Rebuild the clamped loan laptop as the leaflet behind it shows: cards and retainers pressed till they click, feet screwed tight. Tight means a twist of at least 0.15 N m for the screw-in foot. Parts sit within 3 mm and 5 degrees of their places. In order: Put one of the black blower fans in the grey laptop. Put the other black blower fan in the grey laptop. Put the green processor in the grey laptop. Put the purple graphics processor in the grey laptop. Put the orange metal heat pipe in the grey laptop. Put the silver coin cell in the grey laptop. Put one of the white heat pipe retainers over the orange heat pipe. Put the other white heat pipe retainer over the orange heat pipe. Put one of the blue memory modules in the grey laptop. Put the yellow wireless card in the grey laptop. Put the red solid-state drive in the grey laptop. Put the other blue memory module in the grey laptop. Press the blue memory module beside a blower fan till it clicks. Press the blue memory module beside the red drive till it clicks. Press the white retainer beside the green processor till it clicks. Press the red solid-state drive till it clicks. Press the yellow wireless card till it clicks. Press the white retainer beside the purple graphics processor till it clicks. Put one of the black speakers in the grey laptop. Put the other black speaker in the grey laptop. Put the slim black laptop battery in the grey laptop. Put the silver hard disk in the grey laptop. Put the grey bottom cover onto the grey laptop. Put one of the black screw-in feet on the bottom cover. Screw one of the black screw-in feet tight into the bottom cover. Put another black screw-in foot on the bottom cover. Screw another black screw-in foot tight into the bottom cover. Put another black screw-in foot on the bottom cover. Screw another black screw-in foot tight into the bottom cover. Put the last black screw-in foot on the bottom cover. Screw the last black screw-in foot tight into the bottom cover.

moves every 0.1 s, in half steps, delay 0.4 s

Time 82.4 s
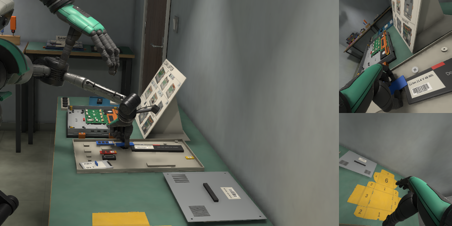C516 R458554522501600500600499493096t515488623i521606624m504606625r487607622l472604602e367528474 L470662693501600501533500406015t517476607i518435608m506456574r490460566l479461560e400598698

Lm500500497r500500497l501499498
Lm500500497r500500497l500499498
L500494500
L500486500m500500497r500499498l500500498
L501472498500502500500
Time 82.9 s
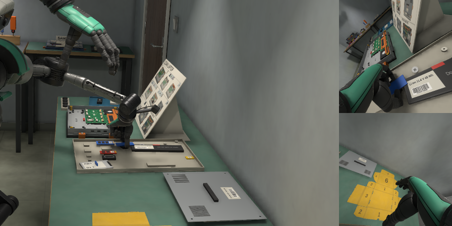C516 R458554522501600500600499493096t515488623i521606624m504606625r487607622l472604602e367528474 L470662693501600501533500406014t517474607i518434608m507456570r490460562l479460556e401598698

L502460494500506500500
L512454479500516500500
L531456450499528502500t499497498m500499499r500499499l500499499
L551468423499542502500
L566486400500556500500
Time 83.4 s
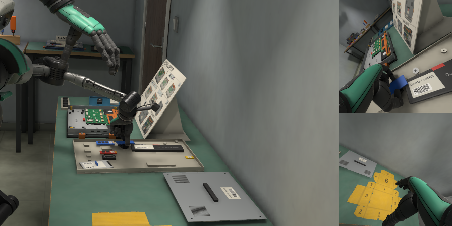C516 R458554522500600500600500493096t515488623i521606624m504606625r487607622l472604602e367528474 L470659693501600501532500405014t518474607i517434608m507456565r490459558l478459553e400597698

L571496389500564500500e553514467
L572500385500566500500e554510463
L567510396499558498500
L555528414499546498500
L538540440500532500500
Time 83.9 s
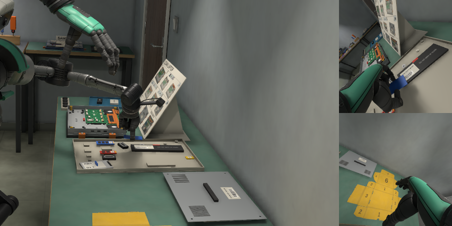C516 R458554522501600500600499493096t515488623i521606624m504606625r487607622l472604602e367528474 L478650680500600500507500400015t517474607i517434608m507455564r490458557l478459552e407598695

L519544470500520500500
L507536491499510498500
L500522500
L498510499
hold
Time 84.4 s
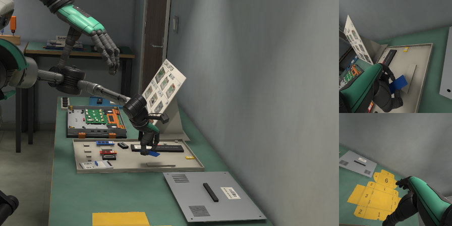C516 R458554522501600500600499493096t515488623i521606624m504606625r487607622l472604602e367528474 L496655653499600501456500410015t517474607i517434608m507455564r490458557l478458552e419602685

L500500500
hold
hold
hold
L499506498
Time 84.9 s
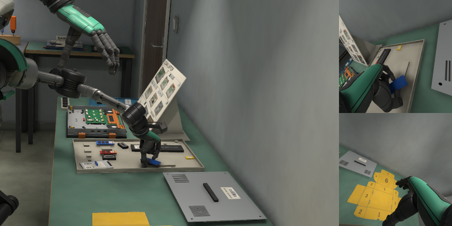C516 R458554522501600500600499493096t515488623i521606624m504606625r487607622l472604602e367529474 L496661651500600500452500412015t517474607i517434608m507455564r490458557l478458552e419604684

L500512494
L502512494
L501508498t500498499i501504499
Lt500499500i500502500
Lt500501500i500499500
Lt500502500i500498500
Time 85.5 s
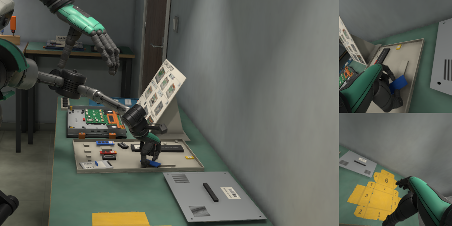C516 R458554522501600500600499493096t515488623i521606624m504606625r487607622l472604602e367529474 L497662651501600500452500412015t517474607i517434608m507455564r490458557l478458552e419605684

Lt500503500i500497500
Li499497500
L500500500t499505500i499493500m500500502r500500501l500501501
Li498493500m500501505r500502503l500502504
Lt499502499i499494499m500501507r500501506l500500503
Li499496500m500501507l500500503
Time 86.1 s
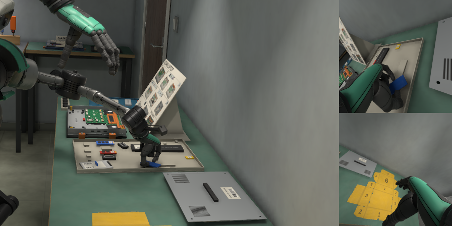C516 R458554522501600500600499493096t515488623i521606624m504606625r487607622l472604602e367529474 L497663650501600500452500412018t517477607i518432608m507455564r490458557l478458552e419605683

Lr500500504l500500503
Li500501500m500500503l500500502
Lr500500502l500500502
Li500502500r500500502l501501502
hold
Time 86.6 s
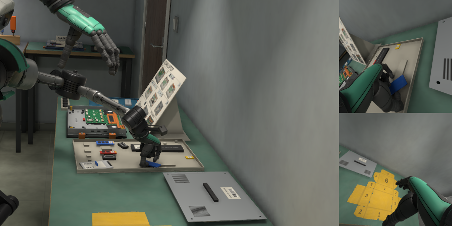C516 R458554522501600500600499493096t515488623i521606624m504606625r487607622l472604602e367529474 L497663650501600500452501412025t516480606i516424607m507457572r490460563l478459556e419605683

hold
L500490500
L500480500500502500500t500504501i500497501
L500476500497508497500t499509508i499491508
L498480499496518493500t499512514i499486516
L497484503493528488500t499514515i499487515
L497486503488536484500t501512510
L497488503484540483500t502507505i500496503
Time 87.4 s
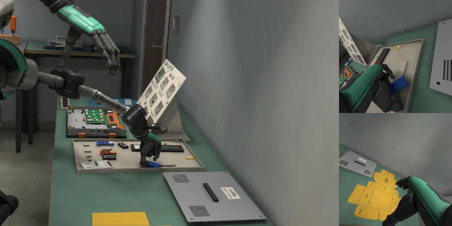C516 R458554522501600500600500493096t515488623i521606624m504606625r487607622l472604602e367529474 L497661650501600500451501413025t516481606i516425608m506457574r490460566l479461559e419605684

L499488504482544482500t500503502
L498488506482546484500t500501500
L498488506479546486500t498500500
L501488504477544487500t499500500
L500490506476544489500
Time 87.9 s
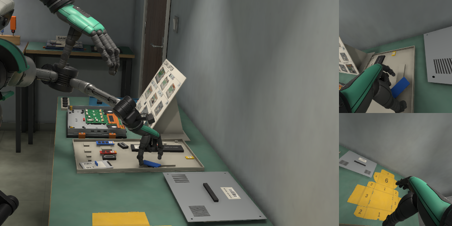C516 R458554522500600500600500493096t515488623i521606624m504606625r487607622l472604602e367529474 L497657650510599490430500429053t516500624i515408625m506457574r490460566l479461559e409601693

L502490507477546492500
L502490507477546493500
L504492509476544495500
L507492510476542497500
L509496511475542499500
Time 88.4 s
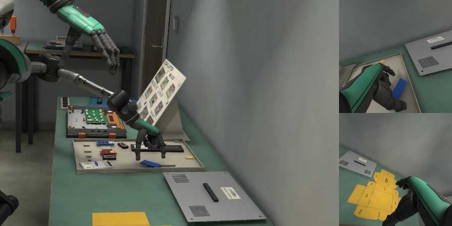C516 R458554522501600500600500493096t515488623i521606624m504606625r487607622l472604602e367529474 L497654650513594470408500460054t515500625i515407626m506457574r490460566l479461559e395594701

L510500509475544501500
L507508506474546503500
L506512502474546503500
L506512502478540504500
L504512499482534505500
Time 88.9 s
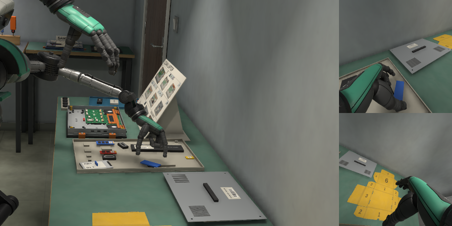C516 R458554522501600500600499493096t515488623i521606624m504606625r487607622l472604602e367529474 L497652652499585448400499500054t515500625i515407626m506457574r490460566l479461559e395594701

L502510499488526505500
L502508501493518504500
L501506502495510503500
L498508499
L498506499
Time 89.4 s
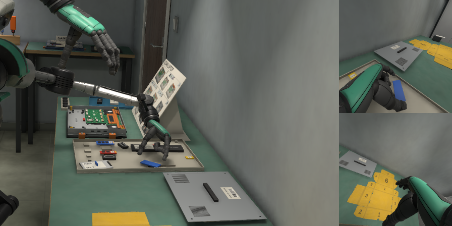C516 R458554522501600500600499493096t515488623i521606624m504606625r487607622l472604602e367529474 L498654653473572436408500538054t515500625i515407626m506457574r490460566l479461559e409605691

hold
hold
hold
hold
L502506501
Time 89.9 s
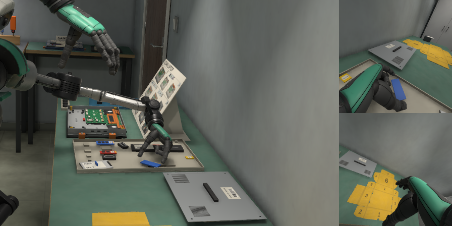C516 R458554522501600500600499493096t515488623i521606624m504606625r487607622l472604602e367529474 L498656653463567435413500549054t515500625i515407626m506457574r490460566l479461559e415608686

L502514501
L500518500501498498500
L500520500
L500514500
L500508500
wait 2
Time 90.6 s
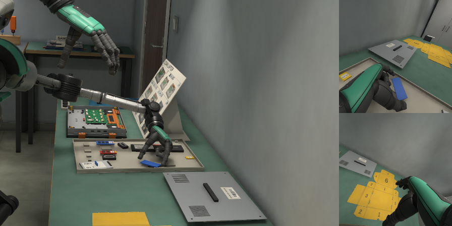C516 R458554522501600500600500493096t515488623i521606624m504606625r487607622l472604602e367529474 L498659652464567435413500549054t515500625i515407626m506457574r490460566l479461559e415609685

hold
hold
Lt499500499
hold
Lt499497500i500503500
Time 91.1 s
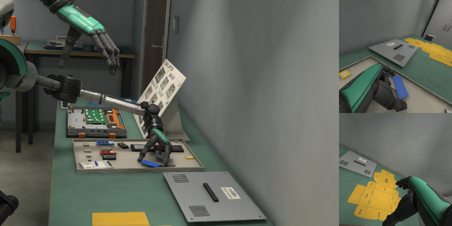C516 R458554522501600500600499493096t515488623i521606624m504606625r487607622l472604602e367529474 L498661653464567435412500548054t516500625i515407626m506457574r490460566l479461559e415610684

Lt499495498i500504499
Lt499493495
Lt499494493i500505494
Lt500496494i500505493
Lt500496494i500503495
Lt500495500i500502503r500500499
Lt500492501i501507505m500500497r500500497l500500498
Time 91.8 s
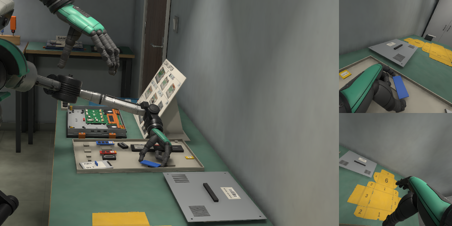C516 R458554522501600500600499493096t515488623i521606624m504606625r487607622l472604602e367529474 L498661653465568435412500548047t515495622i515410625m506457574r490460566l479461559e415610685

Lt500491502i501512504
Li501512501m500500497r500500497l501500497
L500500500t501491499i501512499m500500497r500500497
Lm500500497l501499498
Lt500493498m500500497r500500497l500500498
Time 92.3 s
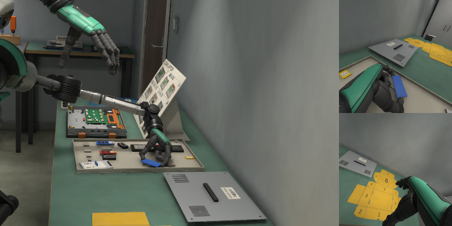C516 R458554522501600500600499493096t515488623i521606624m504606625r487607622l472604602e367529474 L498661653465568435412500548042t515491617i515412623m507457573r490460565l479461559e415610685

Lm500500497l500500498
Lt498495498m500500497r499500497l500500498
hold
Lm500500497r500499498l500499498
hold
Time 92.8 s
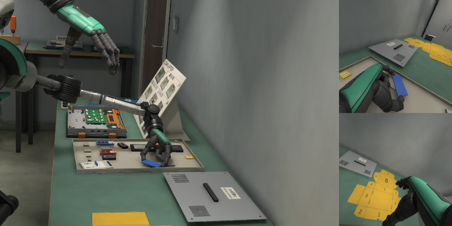C516 R458554522501600500600499493096t515488623i521606624m504606625r487607622l472604602e367529474 L498661653465568435412500548039t517488619i515410623m507456569r491460561l480460555e415610684

hold
Lm500499499r499499499l500499499
L500496500
L500486500
L500480500502500499500m500499500r500499499
L500480500509500496500
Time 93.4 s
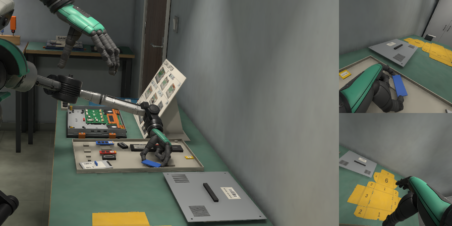C516 R458554522501600500600499493096t515488623i521606624m504606625r487607622l472604602e367529474 L498661653464567435412500548039t515488618i515410623m507456563r491459558l479459552e415610684

L498480499515500492500
L499478498520500489500
L498478499525500486500
L499478504527500485500e476468526
L500482508527500485500e475466524
